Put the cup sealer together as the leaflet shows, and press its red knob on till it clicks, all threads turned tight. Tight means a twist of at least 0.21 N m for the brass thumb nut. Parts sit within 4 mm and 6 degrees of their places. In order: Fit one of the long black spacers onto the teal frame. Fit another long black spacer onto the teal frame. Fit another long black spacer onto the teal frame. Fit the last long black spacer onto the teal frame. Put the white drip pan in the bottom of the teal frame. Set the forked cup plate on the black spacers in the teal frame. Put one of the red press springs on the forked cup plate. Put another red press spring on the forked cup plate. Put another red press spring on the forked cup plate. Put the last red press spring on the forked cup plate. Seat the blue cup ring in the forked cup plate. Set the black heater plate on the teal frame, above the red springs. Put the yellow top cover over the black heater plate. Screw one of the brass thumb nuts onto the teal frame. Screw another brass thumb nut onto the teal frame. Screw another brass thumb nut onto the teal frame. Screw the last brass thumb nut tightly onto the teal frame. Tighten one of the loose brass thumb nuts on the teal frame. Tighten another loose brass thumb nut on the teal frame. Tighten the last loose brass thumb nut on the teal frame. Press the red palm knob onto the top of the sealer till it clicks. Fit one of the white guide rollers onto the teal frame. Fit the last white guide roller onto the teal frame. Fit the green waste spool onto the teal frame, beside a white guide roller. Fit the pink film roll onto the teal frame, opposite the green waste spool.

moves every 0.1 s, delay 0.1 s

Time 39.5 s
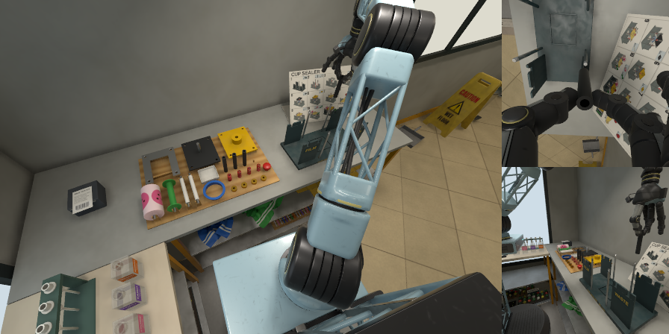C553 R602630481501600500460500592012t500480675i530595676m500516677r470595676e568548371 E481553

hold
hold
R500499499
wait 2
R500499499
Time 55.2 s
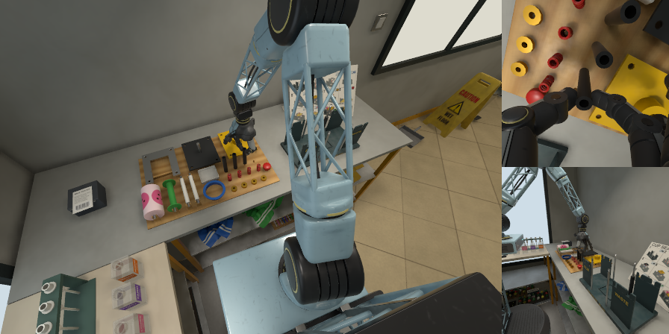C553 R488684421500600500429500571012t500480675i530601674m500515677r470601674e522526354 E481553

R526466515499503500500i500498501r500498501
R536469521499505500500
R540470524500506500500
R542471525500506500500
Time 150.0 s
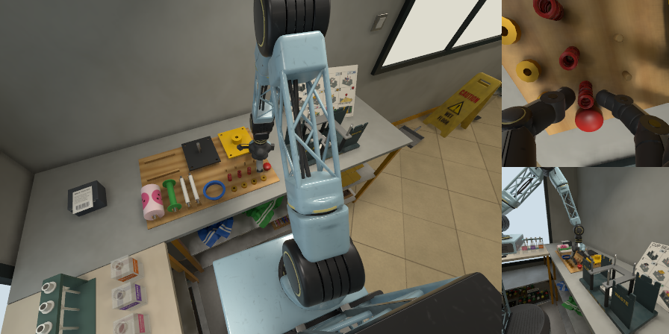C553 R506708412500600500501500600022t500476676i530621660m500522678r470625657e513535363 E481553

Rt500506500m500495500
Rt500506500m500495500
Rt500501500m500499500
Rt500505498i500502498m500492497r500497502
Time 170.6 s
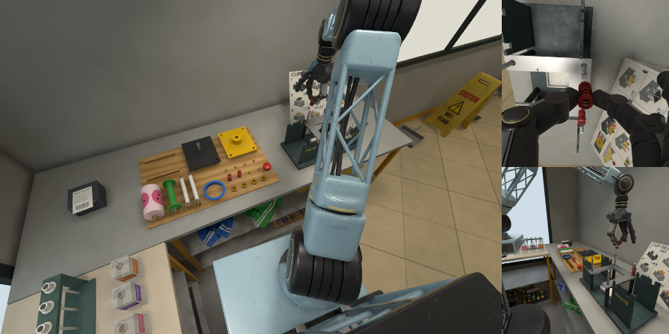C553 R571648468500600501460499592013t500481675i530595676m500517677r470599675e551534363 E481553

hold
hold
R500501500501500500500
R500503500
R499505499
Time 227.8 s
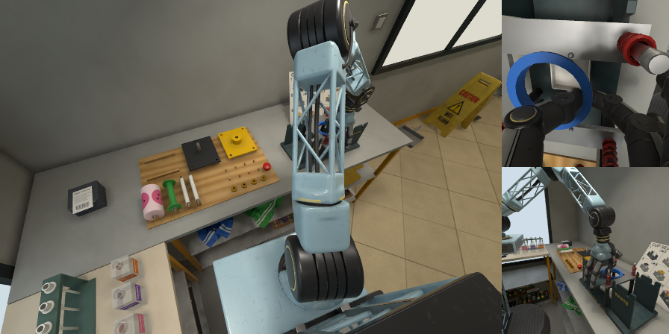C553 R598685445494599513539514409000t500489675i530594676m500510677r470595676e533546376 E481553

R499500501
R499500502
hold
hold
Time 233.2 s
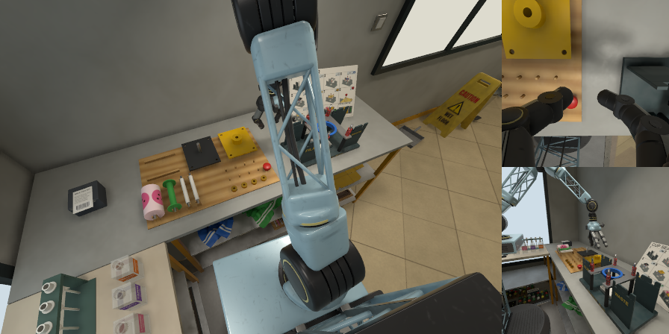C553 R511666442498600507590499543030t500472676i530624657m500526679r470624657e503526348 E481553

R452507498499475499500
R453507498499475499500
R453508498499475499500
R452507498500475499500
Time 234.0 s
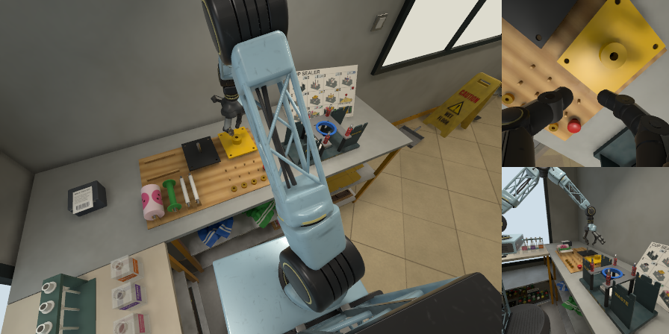C553 R471672440499600503539497592030t500472676i530624657m500526679r470624657e492532350 E481553

R453507497499475499500
R453507498499475499500
R452508498499475500500
R453507498499475500500
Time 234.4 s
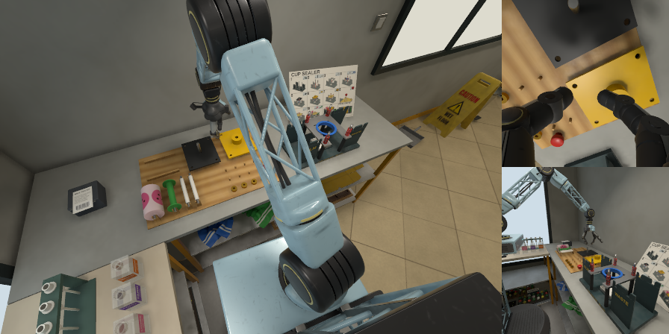C553 R452675440500600502504498600030t500472676i530624657m500526679r470624657e486537353 E481553

R454507498499476500500
R456508498499477500500
R462510498499480500500
R470513499500484500500
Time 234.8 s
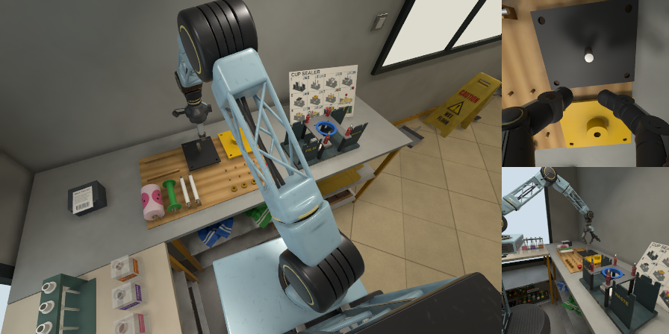C553 R434679439501600500471500596030t500472676i530624657m500526679r470624657e480543357 E481553

R482520499500490500500
R492524500500495501500
R499522500
R500513500
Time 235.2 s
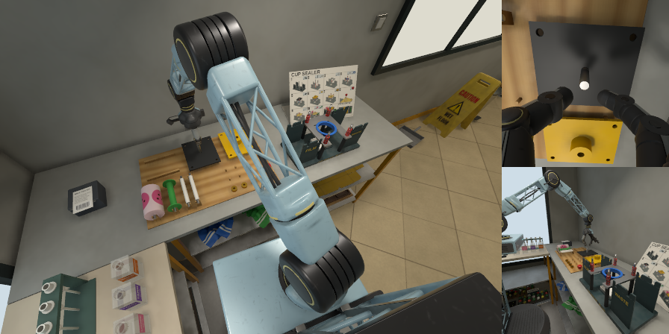C553 R429687439501600500462500592030t500472676i530624657m500526679r470624657e477549360 E481553

R500506499
hold
hold
hold
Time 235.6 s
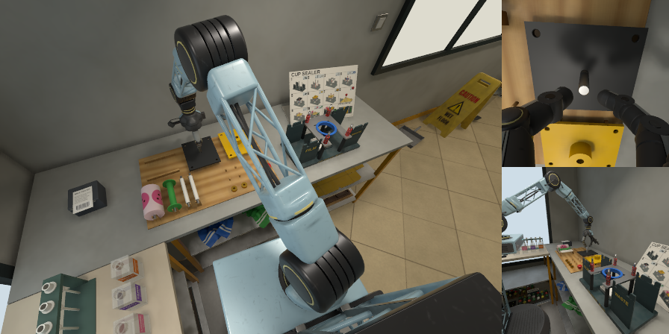C553 R429689439500600500462500592030t500472676i530624657m500526679r470624657e477550361 E481553

R499504499
R499509499
R498515498
R499516499
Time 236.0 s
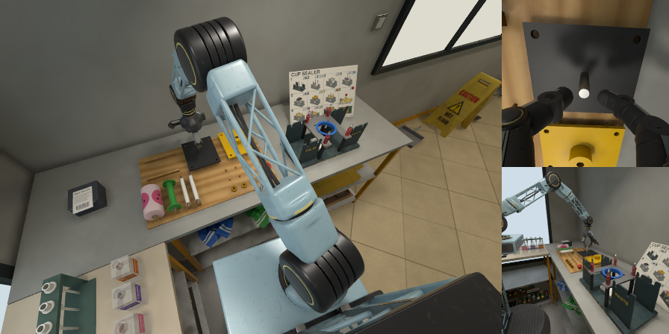C553 R428692438500600500462500592030t500472676i530624657m500526679r470624657e476552362 E481553

R499514499
R500509500
R500504500
hold
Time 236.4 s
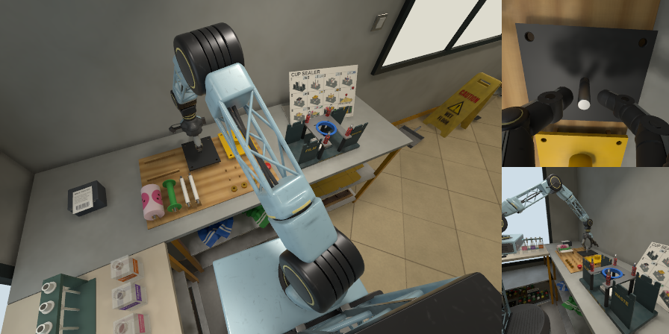C553 R428697438500600500462500592030t500472676i530624657m500526679r470624657e475554363 E481553

Rt500502500m500497500
Rt500505500m500494500
Rt500505500
Rt500505500m500494500
Rt500505500m500494500
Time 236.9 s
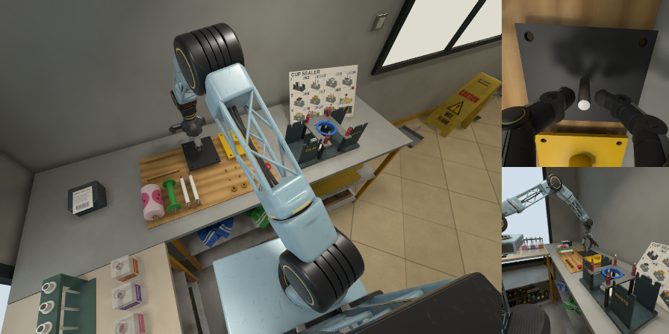C553 R428697438500600500462500592021t500476676i530624657m500520679r470624657e475554363 E481553

Rt500505500m500494500
Rt500505500m500494500
Rt500501500m500497499
Rt500509496i500497503m500485493r500497503
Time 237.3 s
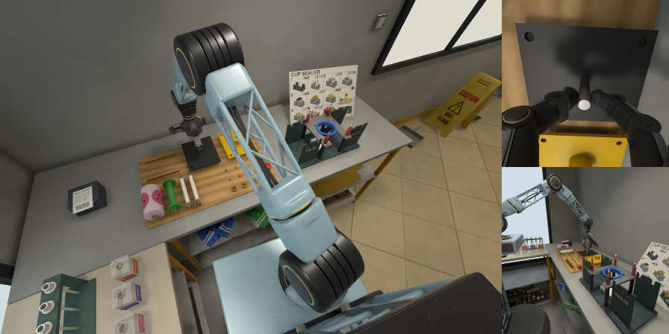C553 R428697438500600500462500592013t500480677i530624657m500516679r470624657e475554363 E481553

Rt500518492i500494505m500472486r500493506
Rt500524488i500493506m500465480r500493506
Rt500523489i500492506r500492506
Rt500523489i500492506m500465481r500492506
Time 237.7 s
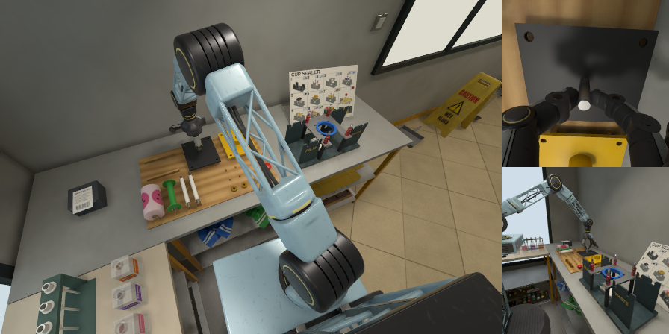C553 R428697438500600500462500592009t500481675i530617663m500514678r470617663e475554363 E481553

Ri500492506r500492506
Ri500492505r500492505
Ri500492505r500492505
Ri500492505r500493504
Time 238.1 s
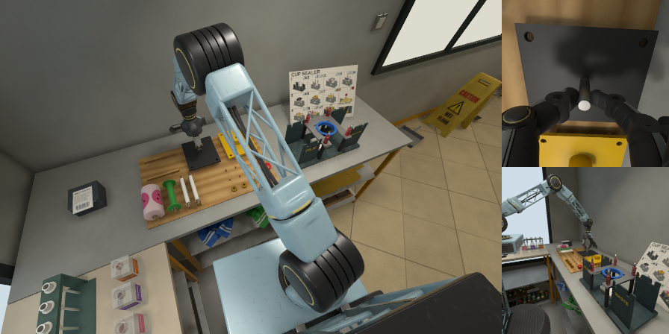C553 R428697438500600500462500592009t500481675i530607670m500514678r470607670e475554363 E481553

Ri500492505r500492504
R501498500i500492504
Rr500494503
Ri500496502r500494503
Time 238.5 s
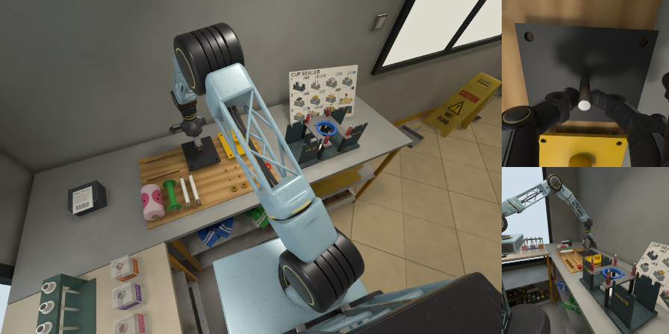C553 R428697438500600500462500592009t500481675i530598675m500514678r470599674e475554363 E481553

Ri500497501
hold
R500495500
R500489500
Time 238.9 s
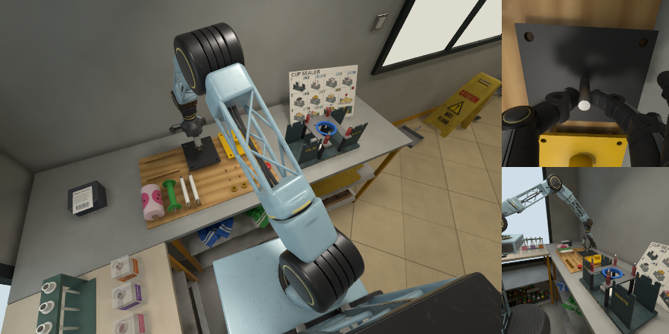C553 R428697438500600500462500592009t500481675i530595676m500514678r470595676e475554363 E481553

R501479501
R504468501
R514463501
R529467501
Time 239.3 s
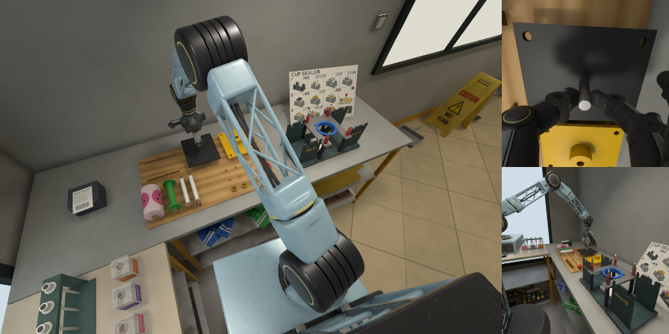C553 R431687438500600500462500592009t500482675i530595676m500514678r470595677e479548360 E481553

R543473503
R551478504
R554479504
R555479503
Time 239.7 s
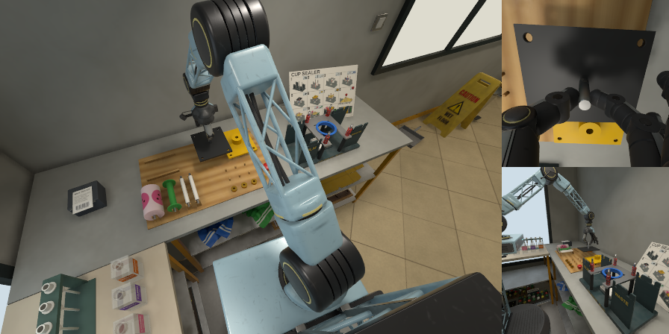C553 R450678440500600501462499592009t500482675i530595676m500514678r470595677e490538357 E481553

R555478503
R555478504
R555478504
R555479504
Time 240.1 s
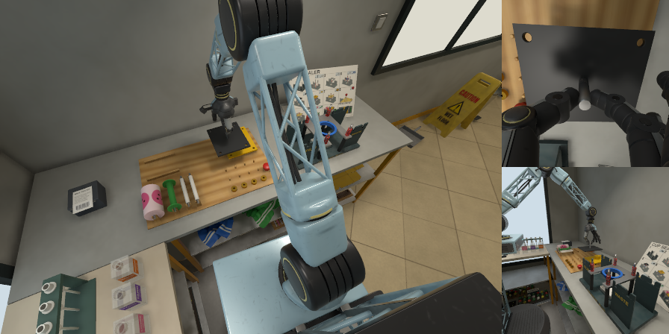C553 R472670441500600501462499592009t500482675i530595676m500514678r470595677e503531355 E481553

R555479504499499499500
R555479503
R554478504e522489492
R554478503
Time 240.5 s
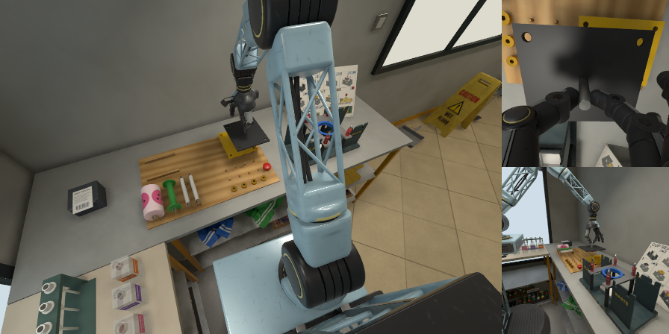C553 R495663443500600500461500592009t500482675i530595676m500514678r470595677e513526352 E481553

R554479504
R555479504
R555479504500500500500
R555478504
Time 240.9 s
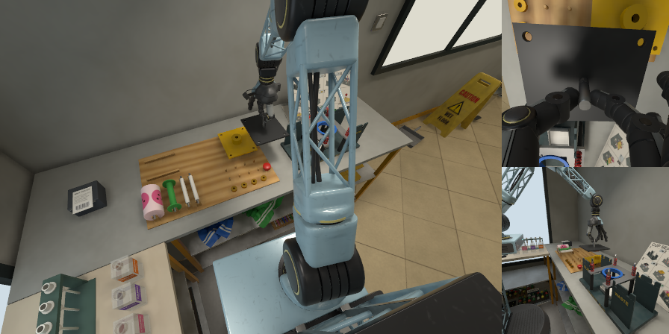C553 R517655444500600500461500592009t500482675i530595676m500514678r470595677e523522348 E481553

R555479504
R555479504
R555479503
R555478503
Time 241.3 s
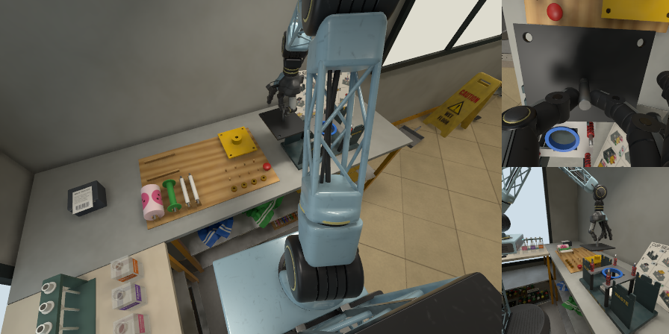C553 R540647446500600500461500592009t500482675i530595676m500514678r470595677e532520347 E481553

R554479504
R552480504
R547482503
R540485502
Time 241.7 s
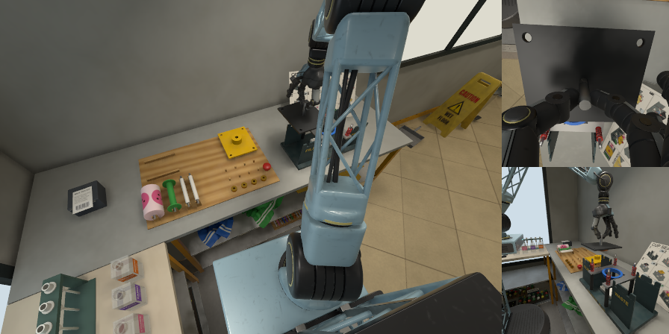C553 R561640447500600500461500592009t500482675i530595676m500514678r470595677e540520346 E481553

R531494502
R520506501
R511512500
R504511500
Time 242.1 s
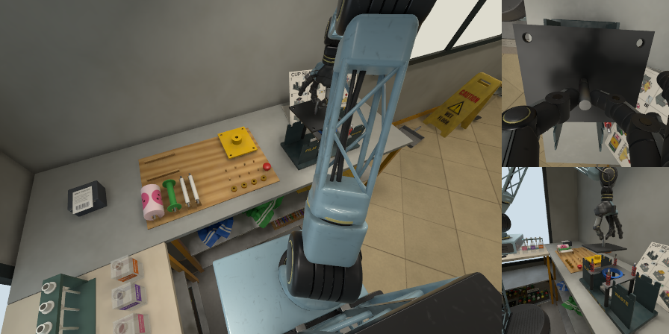C553 R571642448500600500461500592009t500482675i530595676m500514678r470595677e544522348 E481553

R501505500
R500501499
hold
hold
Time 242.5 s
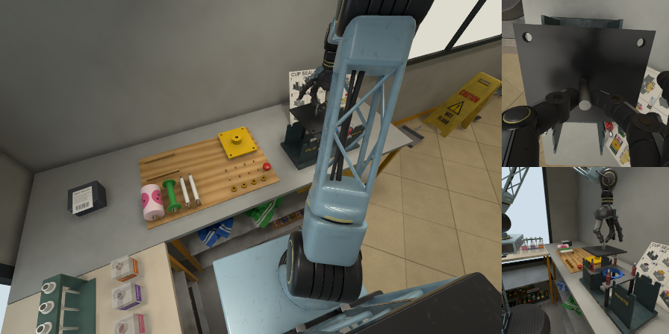C553 R571645448500600500461500592009t500482675i530595676m500514678r470595677e544522349 E481553

hold
hold
hold
hold
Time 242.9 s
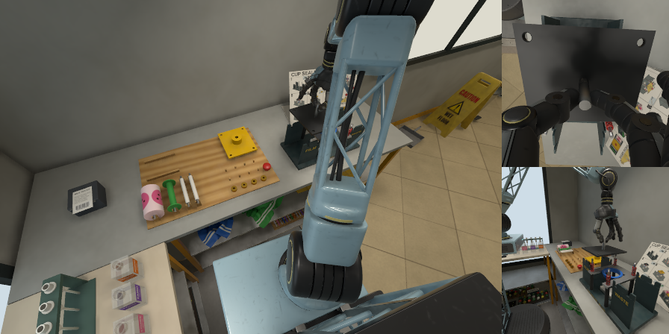C553 R571644448500600500461500592009t500482675i530595676m500514678r470595677e544522349 E481553

R499498499
hold
hold
hold
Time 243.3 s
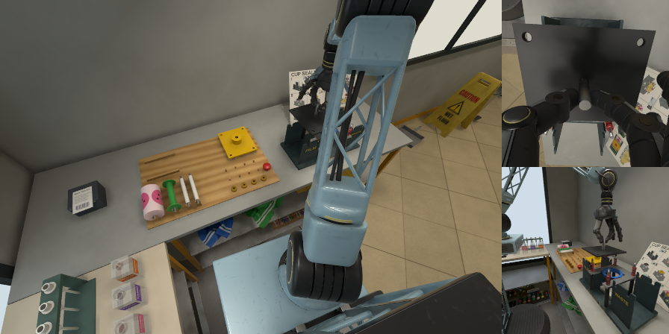C553 R571645448500600500461500592009t500482675i530595676m500514678r470595677e544522349 E481553

R504496501
R508497502
R516497504
R522497507501499500500
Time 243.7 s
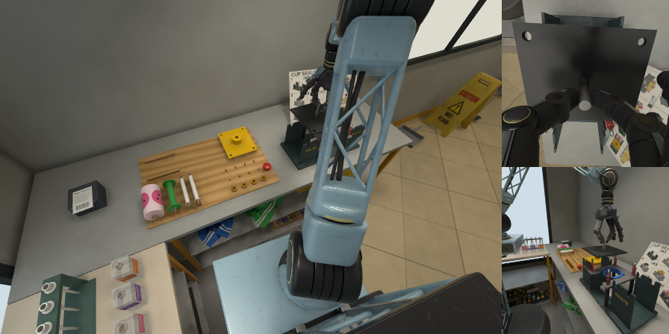C553 R574645449500600500461500592009t500482675i530595676m500514678r470595677e545523350 E481553

R528497509502499501500
R531497509
R532497509
R529498509502500500500
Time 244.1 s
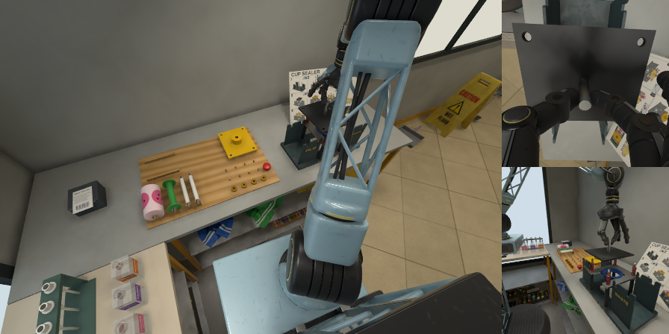C553 R586645453499600502460498592009t500482675i530595676m500514678r470595677e551526354 E481553

R522502507
R516506504
R508507502
R502504501
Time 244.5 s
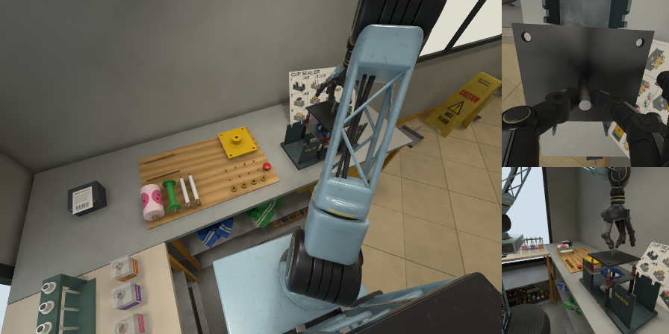C553 R594648455499600503460497592009t500482675i530595676m500514678r470595677e555529356 E481553

R500500499
hold
hold
hold
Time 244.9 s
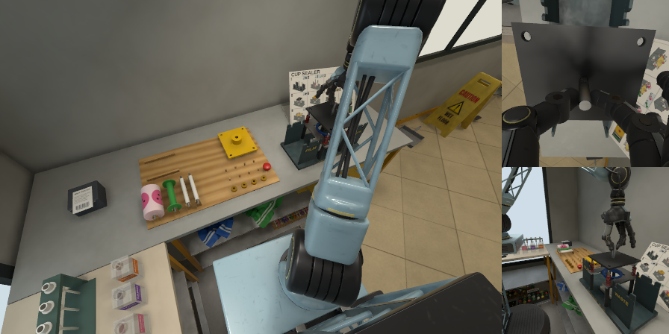C553 R594649455499600503460497592009t500482675i530595676m500514678r470595677e555530357 E481553

hold
R499498500
R499499500
R500500500
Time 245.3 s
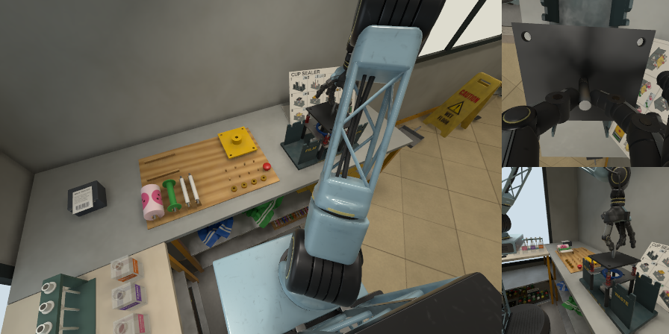C553 R594649455499600503460497592009t500482675i530595676m500514678r470595677e555530357 E481553

R500500499
R500500499
R500500499
R500500499
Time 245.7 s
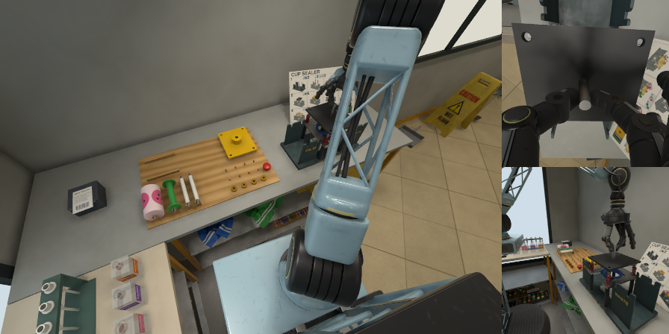C553 R594650455499600503460497592009t500482675i530595676m500514678r470595677e556530357 E481553

R500500499
R500500500
R500501500
R500502500
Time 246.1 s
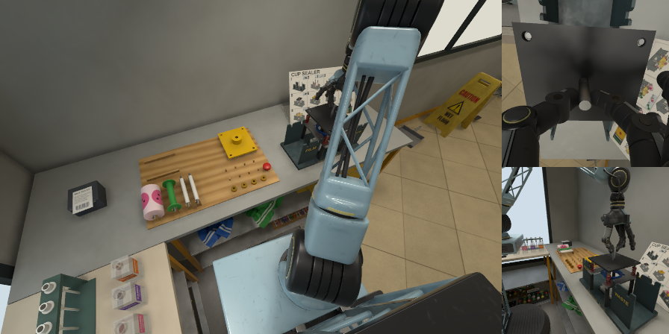C553 R594652455499600503460497592009t500482675i530595676m500514678r470595677e556531358 E481553

R500502499
R499503499
R499503499
R500497499
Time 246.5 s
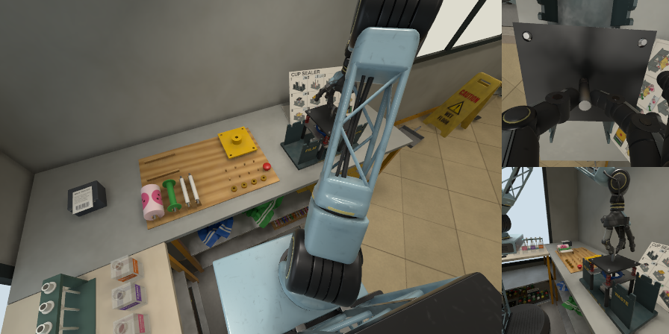C553 R594654455499600504460496592009t500482675i530595676m500514678r470595677e556531359 E481553

hold
hold
hold
hold
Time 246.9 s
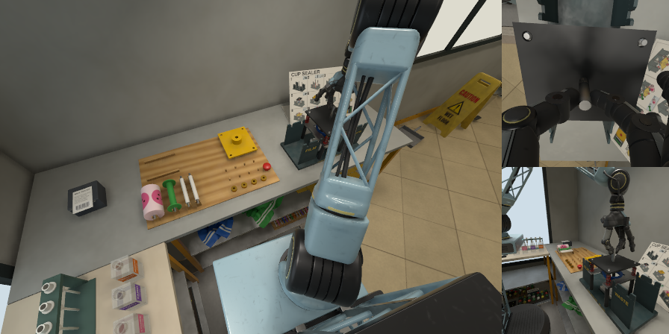C553 R594654455499600503460497592009t500482675i530595676m500514678r470595677e556531358 E481553

hold
R499495500
hold
R499495500
hold
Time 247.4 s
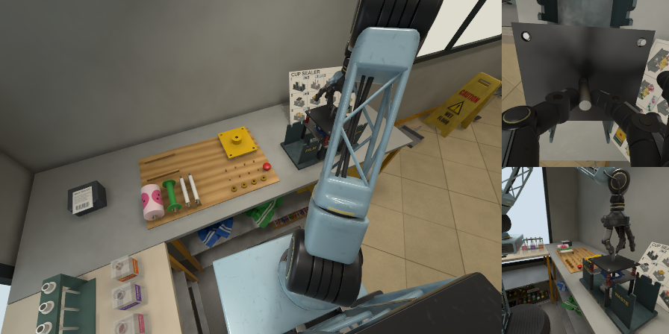C553 R594653455499600503460497592009t500482675i530595676m500514678r470595677e556531358 E481553

hold
Rt500522490m500464480
hold
R500500500
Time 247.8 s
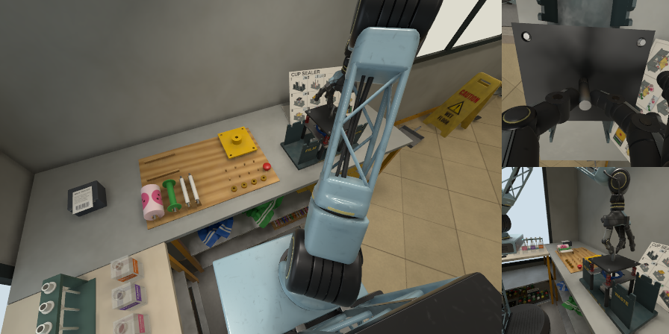C553 R594653455499600503460497592009t500482675i530595676m500514678r470595677e556531358 E481553

R500502500500500501500
R499503499
R500503499
R499503499
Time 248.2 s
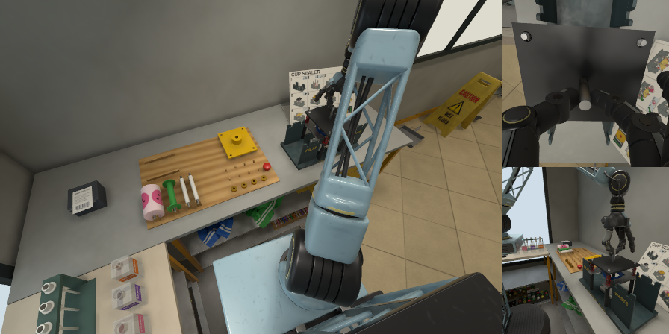C553 R593655455498600503460496592009t500482675i530595676m500514678r470595677e556532359 E481553

R500503500
R500503500
R500502499
R500501499
